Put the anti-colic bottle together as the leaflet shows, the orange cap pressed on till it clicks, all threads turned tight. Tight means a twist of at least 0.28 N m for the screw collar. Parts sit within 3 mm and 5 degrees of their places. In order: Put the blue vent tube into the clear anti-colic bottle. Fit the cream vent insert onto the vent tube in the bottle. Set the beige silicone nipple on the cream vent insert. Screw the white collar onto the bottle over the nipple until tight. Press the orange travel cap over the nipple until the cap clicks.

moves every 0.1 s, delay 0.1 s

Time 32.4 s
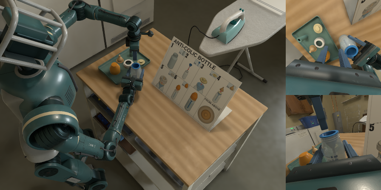C553 R492773503525500597597500475060e455767379 L488763517500600499498499400036e417706541

L516533537501508500500
L518533536501508500500
L516532530500506500500
L510530519500504500500
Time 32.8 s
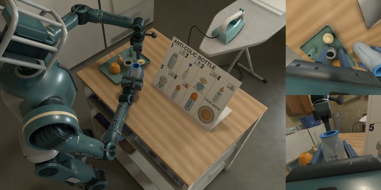C553 R492773503525500597597500475060e455767379 L494775531500600500488500401036e420710539

L505523508
L502511502
hold
hold
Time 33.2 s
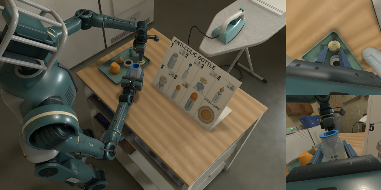C553 R492773503525500597597500475060e455767379 L497785536500600500484499401036e423715536

hold
hold
L499510498
L498520497
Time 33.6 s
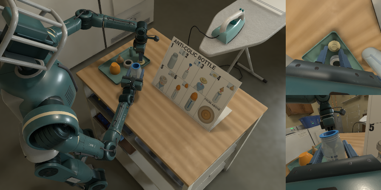C553 R492773503525500597597500475060e455767379 L497785536500600500484500401036e423714536

L498520497e503506497
L500513499
hold
L500502500
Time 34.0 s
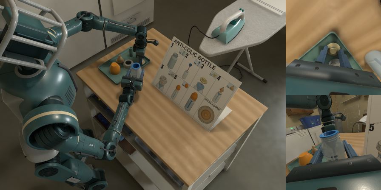C553 R492773503525500597597500475060e455767379 L496792535500600500484500401036e424717535

hold
L500500500501500500477
hold
L500500500500500500500
hold
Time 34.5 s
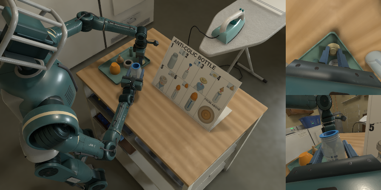C553 R492773503525500597597500475060e455767379 L496792535500600500484500401021e424717535

hold
hold
hold
L500500500500500500490
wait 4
L500481499
L500463497
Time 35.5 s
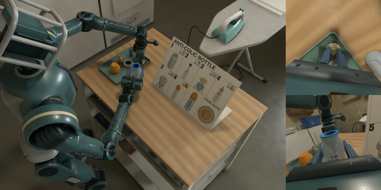C553 R492773503525500597597500475060e455767379 L496792535500600500484500401020e424717535

L499454488500497499500
L496458477500495500500
L494460467500493501500e496482505
L493462460499492501500e499483503
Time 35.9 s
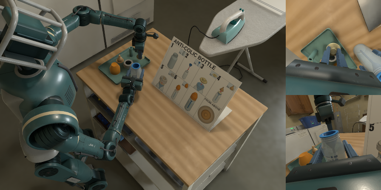C553 R492773503525500597597500475060e455767379 L495771526500600501490501400020e421709539

L493463457499492500500e502484501
L493463457499492500500
L493462456499491500500
L494465457500491501500
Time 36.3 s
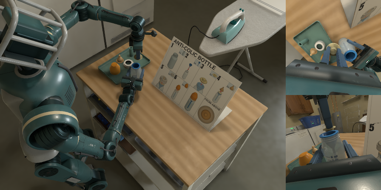C553 R492773503525500597597500475060e455767379 L492758511501600500501500400020e421704539

L495477465500493501500
L496492475500495500500
L497509487
L499520495
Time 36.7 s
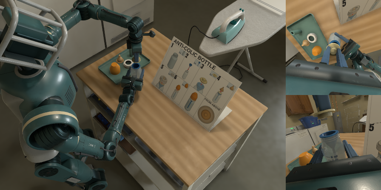C553 R492773503525500597597500475060e455767379 L489751497500600501511501401020e425701537

L500520499
L500512500
L500504500
hold
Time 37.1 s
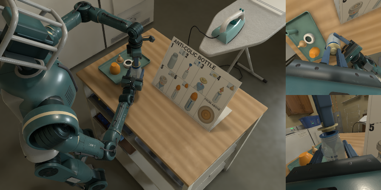C553 R492773503525500597597500475060e455767379 L489756497500600500510500401020e425704537

hold
L500501500
L499503500
L499504500
L499505501
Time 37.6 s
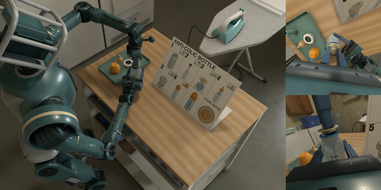C553 R492773503525500597597500475060e455767379 L489757497500600500510500401020e425704537

L500505501
L500505500
L500504499
L500504499
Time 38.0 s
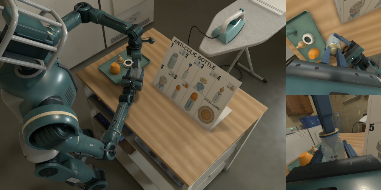C553 R492773503525500597597500475060e455767379 L489759497500600500510500401020e425705537

L500503500
hold
hold
L500500500
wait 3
L500500500500500500510
hold
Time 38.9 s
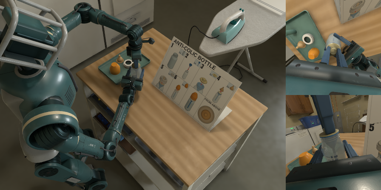C553 R492773503525500597597500475060e455767379 L489760497500600500510500401020e425705537

hold
hold
L500499500
L500487500
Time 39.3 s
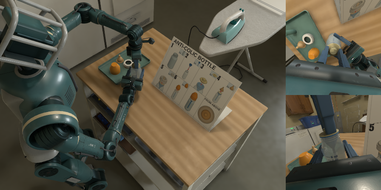C553 R492773503525500597597500475060e455767379 L489760497500600500510500401030e425705537

L500472499500500500517
L498467503500501500500
L495473508499502501500
L489491519500505500500
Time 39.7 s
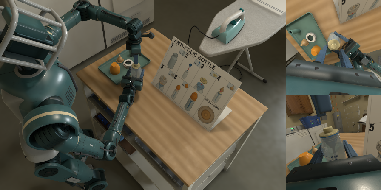C553 R492773503525500597597500475060e455767379 L488749498500600500509500400045e425702537

L484510529500507500500
L479524536500509500500
L478528538500510501500
L477529539500510501500e467506512
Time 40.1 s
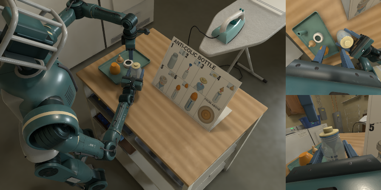C553 R492773503525500597597500475060e455767379 L480755512500600500497500400047e412704543

L477529539500510500500e468505510
L477528539500510500500e467503509
L477528539500510500500
L478528539500510500500
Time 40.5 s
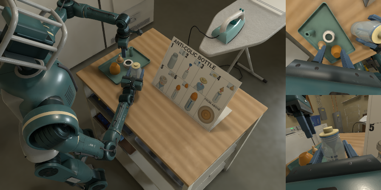C553 R492773503525500597597500475060e455767379 L472766527500600500484500401047e402705547

L479529537500510500500
L484528528501507500500
L490527516501504500500
L496519506
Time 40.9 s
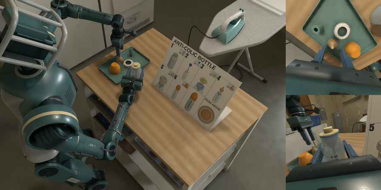C553 R492773503525500597597500475060e455767379 L465779540500600500472500404047e392708548

hold
hold
hold
hold
L500510499
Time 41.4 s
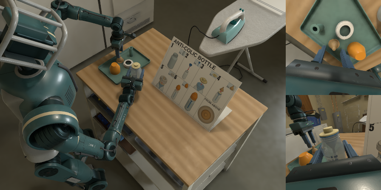C553 R492773503525500597597500475060e455767379 L465781541500600500471500404047e392709548

L499521499
L498527499
L498524499
L499517499
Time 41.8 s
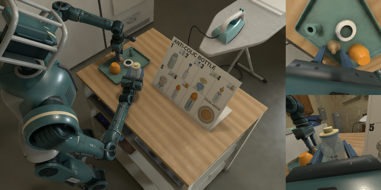C553 R492773503525500597597500475060e455767379 L464788541500600500472500404047e393711548

L500511500
hold
hold
hold
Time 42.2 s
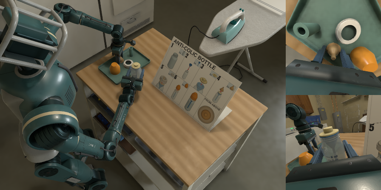C553 R492773503525500597597500475060e455767379 L464793540500600500472500404047e394713547

L500500500500500500479
hold
hold
hold
hold
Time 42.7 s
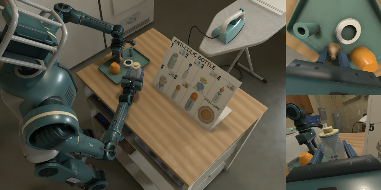C553 R492773503525500597597500475060e455767379 L464793540500600500472500404033e394713547

hold
hold
L500500500500500500490
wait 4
L501481499
L502463497
L507456489500497500500e500486502
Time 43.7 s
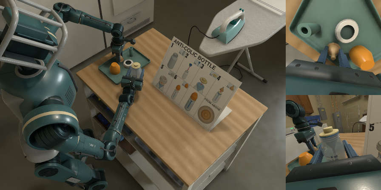C553 R492773503525500597597500475060e455767379 L465788540500600500472500404033e393712547

L513460479500494500500e510489500
L519464469500492500500e519492498
L522466463500490500500e524492497
L524467460499490500500
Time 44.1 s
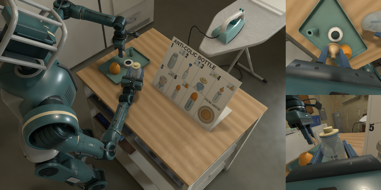C553 R492773503525500597597500475060e455766379 L470772530500600500480501402033e396707548

L524467459499490500500
L524467460500489500500
L524467460500489500500
L524466460500490500500
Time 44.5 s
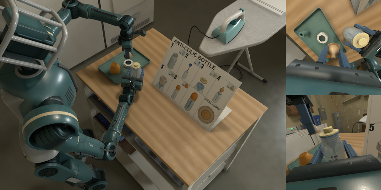C553 R492773503525500597597500475060e455767379 L481756511500600500498500400033e412704543

L523469461500490500500
L519481469500492500500
L513497478500494500500
L507512489
